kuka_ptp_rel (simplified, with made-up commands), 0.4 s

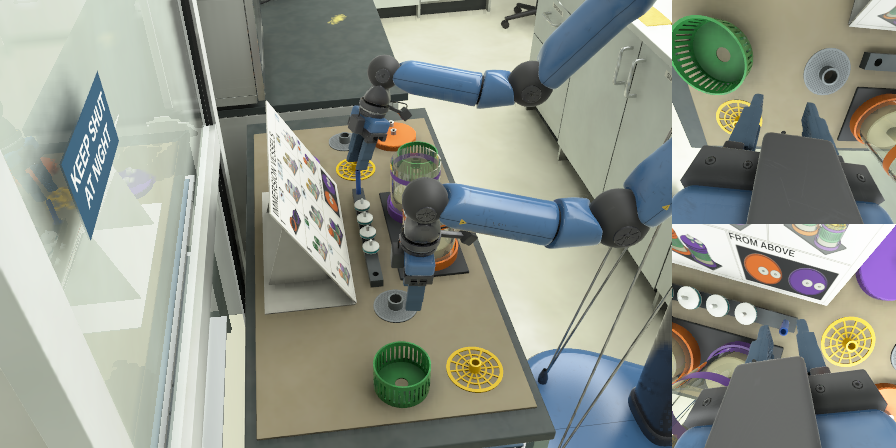R joints 16 29 70 14 -84 -41, 657 -330 121, 32 15 -94, 43 -90 0, 32. L joints -8 29 76 2 -101 2, 613 134 137, 6 -5 -100, -11 -99 4, 50. Torso joints 832. Base. Camera 796 976 1026, -5 -77 -64, -99 10 -5

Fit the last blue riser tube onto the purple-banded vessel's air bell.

R: PTP_REL {A1 -0.05, A2 0.05, A3 -0.09, A4 -0.04, A5 0.04, A6 0.04}
L: PTP_REL {A1 1.73, A2 1.08, A3 -2.52, A4 -0.34, A5 0.77, A6 -0.99}
